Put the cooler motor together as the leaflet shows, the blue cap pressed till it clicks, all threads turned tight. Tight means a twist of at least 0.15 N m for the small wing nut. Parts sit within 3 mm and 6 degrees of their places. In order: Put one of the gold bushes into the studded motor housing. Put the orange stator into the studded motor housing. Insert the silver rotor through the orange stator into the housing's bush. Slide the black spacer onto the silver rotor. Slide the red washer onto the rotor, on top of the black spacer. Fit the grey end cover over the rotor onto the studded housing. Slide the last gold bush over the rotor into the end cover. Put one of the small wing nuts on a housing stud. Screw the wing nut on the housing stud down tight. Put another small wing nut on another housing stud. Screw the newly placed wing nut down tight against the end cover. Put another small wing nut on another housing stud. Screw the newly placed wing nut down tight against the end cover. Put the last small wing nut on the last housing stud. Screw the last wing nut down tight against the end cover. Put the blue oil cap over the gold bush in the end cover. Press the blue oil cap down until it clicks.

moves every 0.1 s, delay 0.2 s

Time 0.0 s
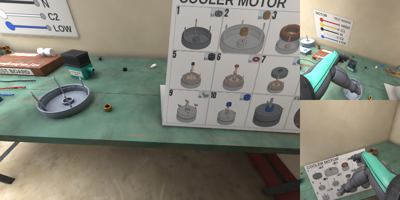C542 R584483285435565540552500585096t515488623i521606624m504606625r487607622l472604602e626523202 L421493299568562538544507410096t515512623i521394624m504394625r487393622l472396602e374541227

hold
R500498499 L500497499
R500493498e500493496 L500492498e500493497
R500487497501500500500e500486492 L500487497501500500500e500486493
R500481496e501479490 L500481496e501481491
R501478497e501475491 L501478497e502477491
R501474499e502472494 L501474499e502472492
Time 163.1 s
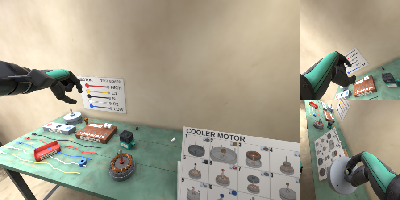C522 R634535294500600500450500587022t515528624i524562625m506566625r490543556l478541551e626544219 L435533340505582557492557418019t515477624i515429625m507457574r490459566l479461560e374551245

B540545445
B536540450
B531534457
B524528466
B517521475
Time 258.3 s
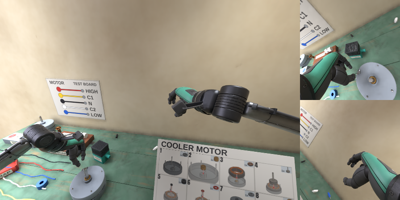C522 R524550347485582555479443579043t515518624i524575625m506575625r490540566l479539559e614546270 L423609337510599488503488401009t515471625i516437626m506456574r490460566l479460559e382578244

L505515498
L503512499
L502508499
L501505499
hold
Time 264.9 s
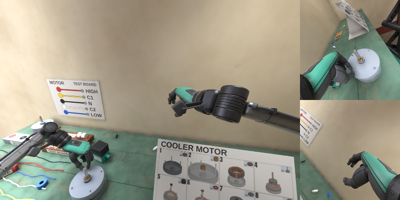C522 R524550347485582555479443579043t515518624i524575625m506575625r490540566l479539559e614546270 L426618337510599488402508481001t515464624i516441626m506456575r490460566l479461560e393581260

L499500502499484502500e490498487
L498500502499487502500t489500498i501505497
L498500502499492501500t490503498i501502498
Lt491504498i500500498
Lt495502499i500499499
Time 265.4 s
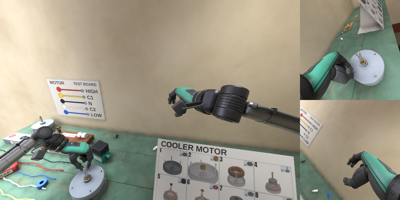C522 R524550347485582555479443579043t515518624i524575625m506575625r490540566l479539559e614546270 L426618337510599488411503454002t510466624i516442625m506456575r490460566l479461560e388581253

Lt503501501i499498500
Lt510502502i499495502
L501498499t510501501i499494502
L500495500
L498491501t503500500
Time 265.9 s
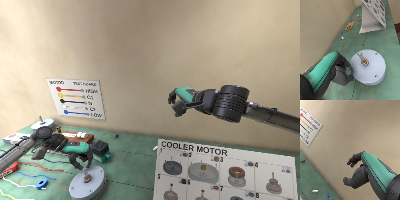C522 R524550347485582555479443579043t515518624i524575625m506575625r490540566l479539559e614546270 L426618337510599488412504453007t510470624i516440624m506456575r490460566l479461560e388581252

L497486504
L497483506
L497484506
L497487505
L498493502
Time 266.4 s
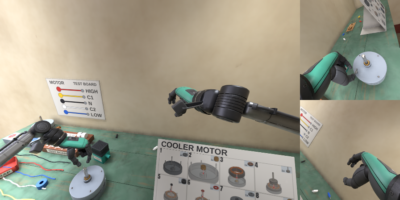C522 R524550347485582555479443579043t515518624i524575625m506575625r490540566l479539559e614546270 L425612339510599488412504453009t515470624i515437625m506456575r490460566l479461560e388579254

hold
hold
L500496500
L500490500
L500482500
L500478500
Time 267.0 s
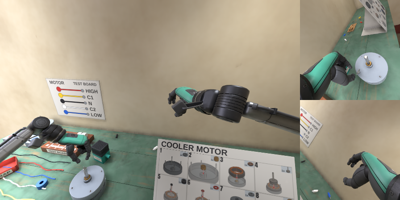C522 R524550347485582555479443579043t515518624i524575625m506575625r490540566l479539559e614546270 L424609340510599488412504453009t515470624i515437625m506456575r490460566l479461560e388578256

L500480500
L500487500
L500493500
hold
hold
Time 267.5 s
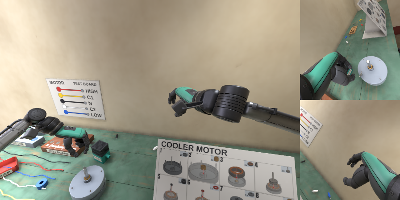C522 R524550347485582555479443579043t515518624i524575625m506575625r490540566l479539559e614546270 L424599340510599488412504453009t515470624i515437625m506456575r490460566l479461560e387575257

hold
Lt500501501i499497501
Lt500510502i499487502
Lt500524502i499472502
Lt500534499i499468499
Lt501531497i501472496
hold
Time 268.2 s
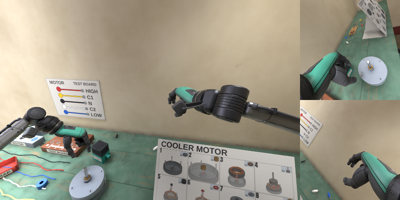C522 R524550347485582555479443579043t515518624i524575625m506575625r490540566l479539559e614546270 L424599340510599488412504453036t514487627i514416628m506456575r490460566l479461560e387575257

hold
Lt500503499
hold
L500499502502499500500t500491501i500505501
L499499504505498499500t500485501i500511501
L499499509510496497500t500486499i500512501
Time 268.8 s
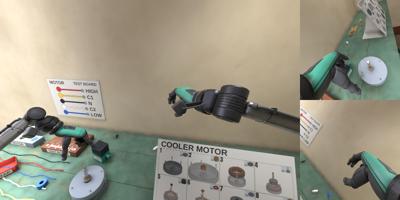C522 R524550347485582555479443579043t515518624i524575625m506575625r490540566l479539559e614546270 L424599340510599488412504453071t515512623i515395624m506456575r490460566l479461560e387575257

L498498515517494496500t500489493i500512495
L497498519522491495500t500488486i500513487
L497497521525490494500t500489485i500513483
L497498522525491493500t501490489i501510488
L497498522524491494500t501488495i501510495
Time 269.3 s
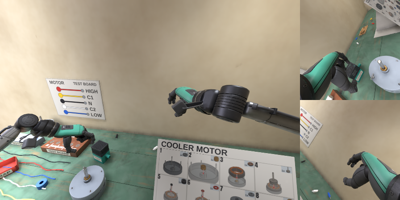C522 R524550347485582555479443579043t515518624i524575625m506575625r490540566l479539559e614546270 L423598348517597517418524447036t516488614i515418616m506456575r490460566l479461560e385578251

L498499518520492495500t501490498i501510499e504514486
L499500512514494496500t500495499i500501499
L500500506508497498500t500496498i501504498m500500498r500500498l500499498
L500500502t500502500i501505500m500500499r499500500l500499500
Lt500500501i500504501r500500501
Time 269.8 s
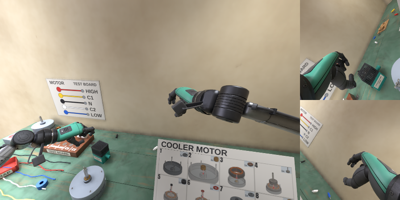C522 R524550348485582555479443579043t515518624i524575625m506575625r490540566l479539559e614546270 L422597359521583552429550450017t517475606i517429607m506456575r490460566l479461560e387586243

Lt501498501i500503501m500500501r500500501
hold
Lt500499499i500503499
Lt500493497i501508497m500500498r500500498l501500498 B502500493
Lt500498500i500501500m500500501r499500500l501501500 B507499478
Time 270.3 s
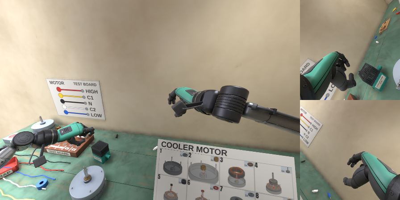C522 R524550348485582555479443579043t515518624i524575625m506575625r490540566l479539559e614546270 L422597359521582553429550450012t517472607i517435608m506456574r490460566l478460560e387587242

Lt500498500i500502500m501500500r500500499l500501500 B513498460
Lt500502501i499496501m500500501r500500501 B518498447
B520497440
B519497441
B516497450
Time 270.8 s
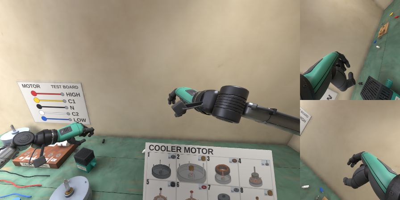C522 R524550348485582555479443579043t515518624i524575625m506575625r490540566l479539559e613546271 L422597359521582553429550450008t517470606i518437607m506457574r490460566l478461559e386587239

B511498465
B505499484
hold
hold
hold
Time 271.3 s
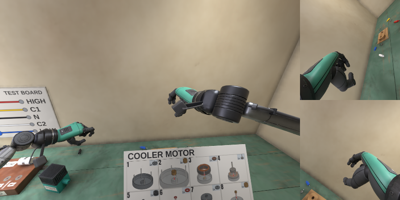C522 R524551347485582555479443579043t515518624i524575625m506575625r490540566l479539559e614546269 L422597359521582553429550450010t517471606i518435607m506457574r490460566l478461559e387587242

hold
hold
L507500503499499500500
L515499506497499501500
L528499511495498502500
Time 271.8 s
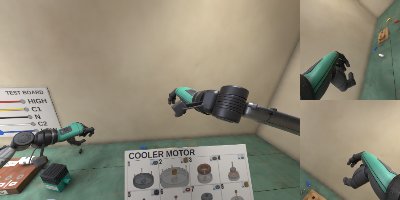C522 R524551347485582555479443579043t515518624i524575625m506575625r490540566l479539559e614546270 L422597359521582553429550450010t517471606i518435607m506457574r490460566l478461559e387587242

L539500516493497502500
L546500519492496502500
L549499521491496502500
L550499521491496502500
L550499519491496502500
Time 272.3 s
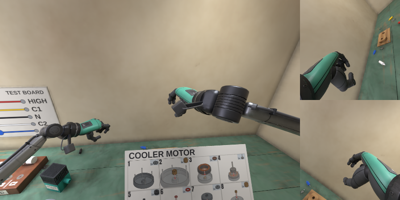C522 R524550348485582555479443579043t515518624i524575625m506575625r490540566l479539559e614546270 L441597367516589543431541441010t517471606i518435607m506457574r490460566l478461559e392586253

L550499512491496502500
L550499505491496503500
L550501497491495503500
L548504491491495502500
L543512490491496502500
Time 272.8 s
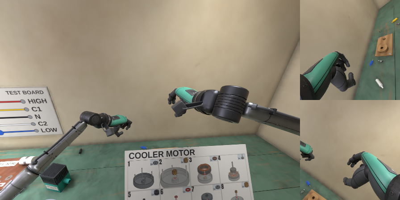C522 R524550347485582555479443579043t515518624i524575625m506575625r490540566l479539559e614546270 L468598373509596528434526430010t517471606i518435607m506457574r490460566l478461559e408584271

L536522493491496502500
L529534498491496502500
L524543502491496502500
L521544504492497502500
L518540504493497502500
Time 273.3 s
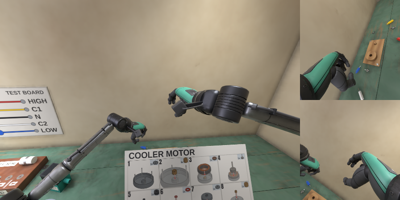C522 R524550348485582555479443579043t515518624i524575625m506575625r490540566l479539559e614546270 L488610369503599511439510421010t517471606i518435607m506457574r490460566l478461559e422585278

L513530502494497502500
L508519501
L504508501499499500500
L500503500
hold
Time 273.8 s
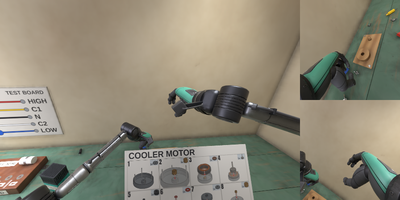C522 R524550347485582555479443579043t515518624i524575625m506575625r490540566l479539559e614546270 L495627370500600500443500418010t517471606i518435607m506457574r490460566l478461559e433586281

hold
L500502499500501500500
L500507500500502500500
L500513500500502500500
L500518500500502500500
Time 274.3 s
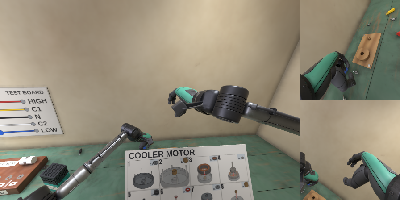C522 R524550348485582555479443579043t515518624i524575625m506575625r490540566l479539559e614546270 L495628370500600500442500418010t517471606i518435607m506457574r490460566l478461559e434586281

L500519500500502500500
L500518500
L500514499
L499510499
L499507500
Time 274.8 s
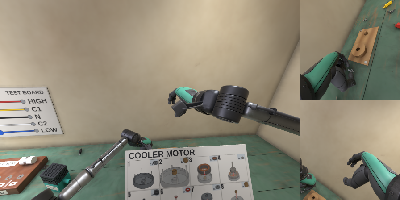C522 R524550348485582555479443579043t515518624i524575625m506575625r490540566l479539559e614546270 L495637370500600500440500420010t517471606i518435607m506457574r490460566l478461559e436588280

L500504500
Li500500501
L500501500
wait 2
L500501500
L500500500t500498500i500502501
Lt500495500i500504501
hold
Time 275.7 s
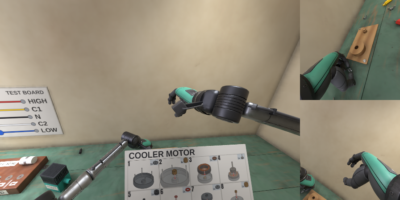C522 R524550348485582555479443579043t515518624i524575625m506575625r490540566l479539559e614546270 L495639370500600500440500420009t517471606i518436607m506457574r490460566l478461559e437589279

Li500505500
Lt500498500i500505500
Li500505500
Lt500501500i500501500
Lt500500499i500501499r500500499
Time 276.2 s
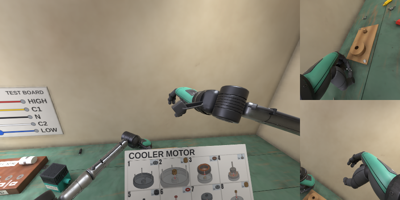C522 R524550348485582555479443579043t515518624i524575625m506575625r490540566l479539559e614546270 L495639370500600500440500420002t517465606i518442608m506457574r490460566l478461559e437588279

Lt501498498i501503498m500500497r500500497l501499498
Ll501499497
Lt501497499m500500497r500500497
Li500503499m500500497r500500497l501500498
Lm500500497r500500497l500500498
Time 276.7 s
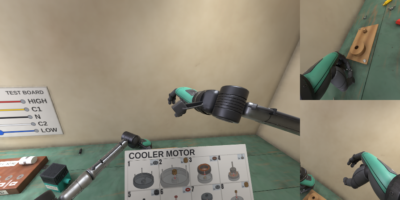C522 R524550348485582555479443579043t515518624i524575625m506575625r490540566l479539559e614546270 L495639370500600500440500420001t518465605i519443607m506457571r490460563l479460557e437588279

Lt500497499m500500497r500500497l500500498
L500499500m500500497l500499498
L500497500m500500497r500499498l500499498
L500491500i501504499m500499498
L500485500
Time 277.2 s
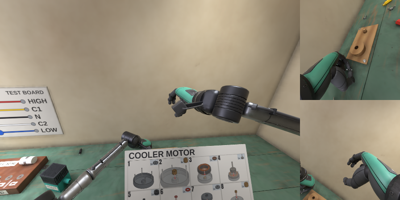C522 R524550348485582555479443579043t515518624i524575625m506575625r490540566l479539559e614546270 L495639370500600500440500420000t518465605i519443607m506457566r490460559l479460554e437588279

L499478500m500499499r500499499l500499499
L498470499
L493461498500498500500e486490504
L488455496500496500500e482489504
L483451494500495500500
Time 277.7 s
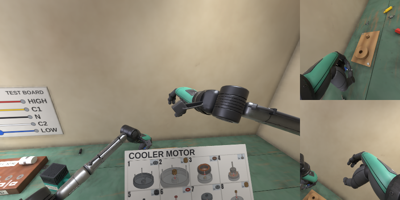C522 R524550348485582555479443579043t515518624i524575625m506575625r490540566l479539559e614546270 L494628370500600500440500420000t518465606i519444608m506455564r490458558l478459552e434587280

L480450493500494500500
L475454492499493500500
L470462490499493500500
L461475486499493500500
L453487483499494500500
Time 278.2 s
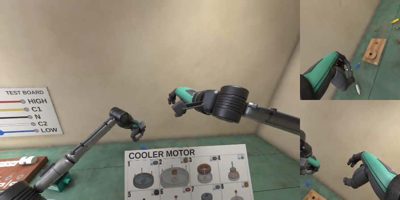C522 R524550348485582555479443579043t515518624i524575625m506575625r490540566l479539559e614546270 L483603366500600500450501414000t518465606i519444608m506455564r490458558l478458552e424582281

L448495482499494500500
L446499482500493500500
L446500481500493501500
L447500480499494501500
L446499481499494500500e467495470
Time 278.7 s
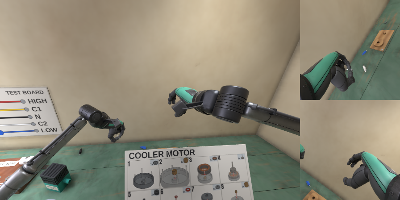C522 R524550348485582555479443579043t515518624i524575625m506575625r490540566l479539559e614546270 L457597357500600501461501408000t518465606i519444608m506455564r490458558l478458552e406583271

L446499481499493500500e468492468
L446499481499493500500
L447500481499493500500
L447499481500493500500
L447499481500494500500
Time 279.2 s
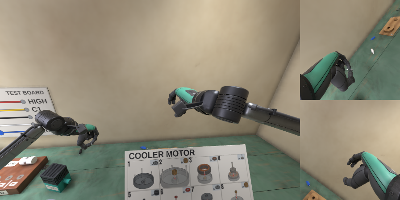C522 R524551348485582555479443579043t515518624i524575625m506575625r490540566l479539559e614546270 L428597347500600500473500404000t518465606i519444608m506455564r490458558l478458552e389581255

L449499482499494500500
L453499484499494501500
L465499488500496501500
L477500492500497500500
L489500496
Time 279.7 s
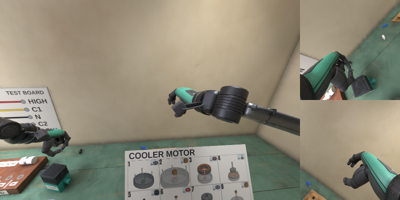C522 R524551348485582555479443579043t515518624i524575625m506575625r490540566l479539559e615546270 L401597338500600500484500401000t518465606i519444608m506455564r490458558l478458552e377573237

Li501504498r499499500
hold
hold
B499498501
B498492503
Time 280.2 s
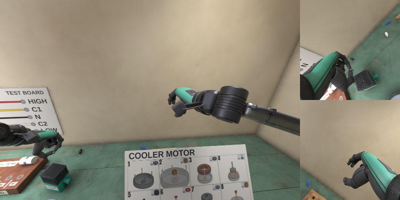C522 R524551348485582555479443579043t515518624i524575625m506575625r490540566l479539559e614546270 L397597337500600500486500401000t518465606i520444608m506455564r490458558l478458552e375570233

B496483505
B494473508
B492465510
B490459513
B489454514
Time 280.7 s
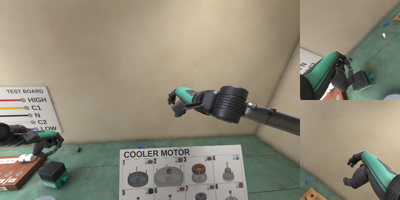C522 R524551348485582555479443579043t515518624i524575625m506575625r490540566l479539559e614546270 L397597337501600500486500401000t518465606i520444608m506455564r489458558l478458552e375570234

B489451515
B489450516
B489450516
B489451515
B490455514
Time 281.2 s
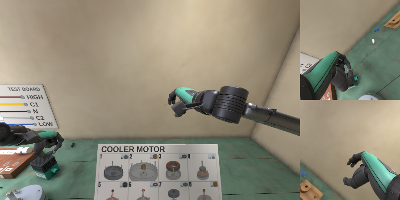C522 R524551348485582555479443579043t515518624i524575625m506575625r490540566l479539559e612546270 L397597337500600500486500401000t518465606i520444608m506455564r489458558l478458552e373570235

B491461512
B492468510
B494475508
B496484505
B499493502
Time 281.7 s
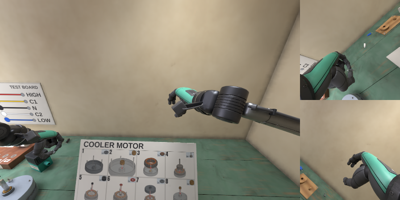C522 R524551348485582555479443579043t515518624i524575625m506575625r490540566l479539559e612546270 L397597337500600500486500401000t518465606i520444608m506455564r489458558l478458552e373570234

hold
hold
hold
hold
hold
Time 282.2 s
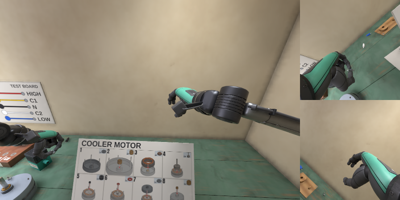C522 R524551348485582555479443579043t515518624i524575625m506575625r490540566l479539559e615546270 L397597337500600500486500401000t518465606i520444608m506455564r489458558l478458552e376570233

L495500496500499500500
L485501491
L472502483500497500500
L464502477500496500500e493485470
L460501473500496500500e500504472
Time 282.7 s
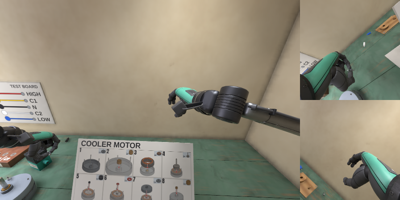C522 R524551348485582555479443579043t515518624i524575625m506575625r490540566l479539559e614546270 L393597334500600500487500401000t518465606i520444608m506455564r489458558l478458552e374569230

L456501471500495500500e506519475
L454502470499495500500
L453503470499495501500t501496499i500504497
L454504471499495501500
L456504472499495500500
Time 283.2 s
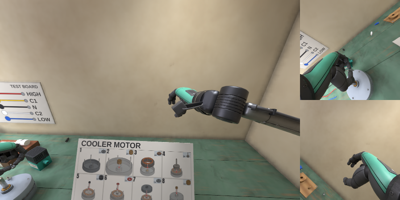C522 R524551348485582555479443579043t515518624i524575625m506575625r490540566l479539559e614546270 L370598320500600501496501400000t518465606i520444608m506455564r489458558l478458552e375571216

L464510477499496500500
L473518483499497501500
L485525490
L495529496
L499524499500500500500
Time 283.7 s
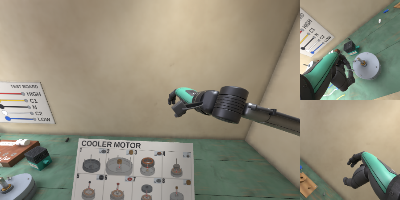C522 R524551348485582555479443579043t515518624i524575625m506575625r490540566l479539559e614546270 L350604308500600500503500400001t518466607i519445607m506455564r489458558l478458552e379579210

L500516500
L501507500
hold
hold
Li500503499
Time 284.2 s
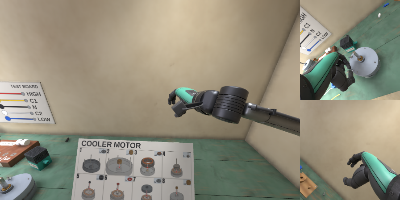C522 R524551348485582555479443579043t515518624i524575625m506575625r490540566l479539559e614546270 L350613307500600500503500400001t518466607i519445607m506455564r489458558l478458552e381582208

L499500500
L496500499
L491500498500502500500
L483501496500504500500
L477502495500505500500
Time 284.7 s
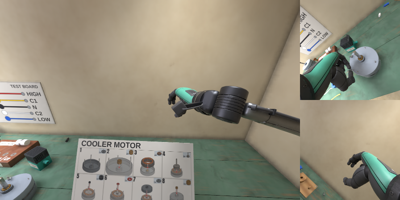C522 R524551348485582555479443579043t515518624i524575625m506575625r490540566l479539559e614546270 L349613307500600500503500400000t518465607i519444607m506455564r489458558l478458552e381582208

L475505495500505500500
L477509495500505500500
L484516497
L492522498500501500500
L497526499e502504501
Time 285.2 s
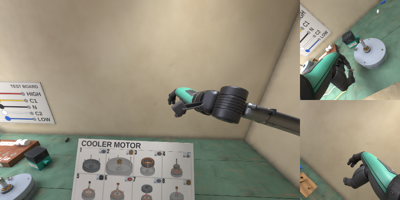C522 R524551348485582555479443579043t515518624i524575625m506575625r490540566l479539559e614546270 L337617305500600500494500400000t518465607i519444607m506455564r489458558l478458552e379580212

L499528500
L500528500
L501526500
L501521499
L500516499
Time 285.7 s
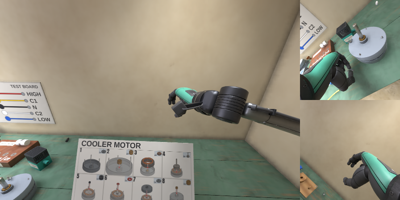C522 R524551348485582555479443579043t515518624i524575625m506575625r490540566l479539559e614546270 L336631305500600500493500400000t518465607i519444607m506455564r489458558l478458552e380583214

L500510500
L500506500
L500504500
L500504500
L500503500
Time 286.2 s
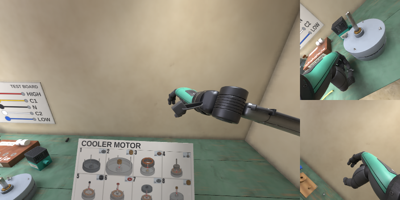C522 R524551348485582555479443579043t515518624i524575625m506575625r490540566l479539559e614546270 L336638305500600500493500400000t518465607i519444607m506455564r489458558l478458552e382585215

hold
hold
Lt499497499i500503499
Lt500499500i500501500
Lt500501500i500499500
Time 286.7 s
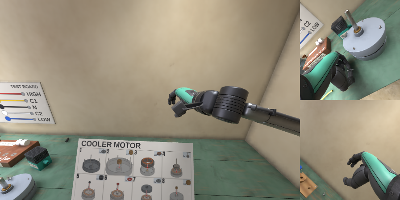C522 R524551348485582555479443579043t515518624i524575625m506575625r490540566l479539559e614546270 L336639305500600500493500400000t518465606i519444608m506455564r489458558l478458552e382586215

Lt500502500
Lt500503501i500498500
Lt500504502i499497500
Lt500506500i499493500m500500502r500501501l500501501
Lt500504500i499493500m500501505r500500503l500502504
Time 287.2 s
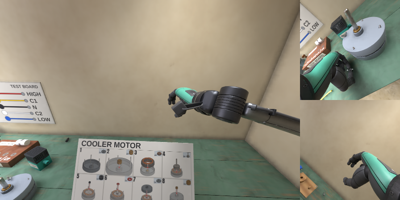C522 R524551348485582555479443579043t515518624i524575625m506575625r490540566l479539559e614546270 L336639305500600500493500400004t518467606i518442608m506455564r489458558l478458552e382586215

L500499500m500501507r500500504l500500503
Lm500500506r500500504l500500503
Lt499500500m500500504r500500503l500500503
L501500500500499500500l501500502
L501501499500498500500m500500502r500500502
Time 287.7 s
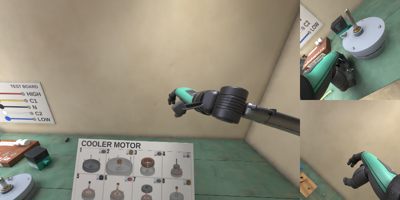C522 R524551348485582555479443579043t515518624i524575625m506575625r490540566l479539559e614546270 L336639305500600500493500400011t518472607i517435608m506456572r490458562l478460556e382586215

L501501499500498500500l501500501
L501501500
L501502500500499500500r500501501
Ll500501501
hold
